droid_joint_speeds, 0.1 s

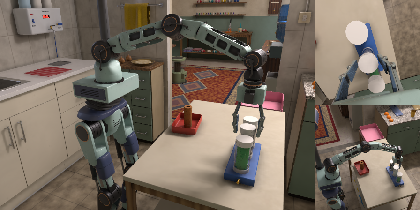R joints -8 67 -22 47 22 68 82, 709 -5 157, 0 0 -100, 100 -2 0, 73. Torso joints 451. Base. Camera 829 -948 627, -45 81 -37, 88 48 -2

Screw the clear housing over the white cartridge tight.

[0.14, -0.05, 0.37, 0.03, -0.36, -0.08, -2.00, 0.47, 0.000, 0.000, 0.000, 0.00]
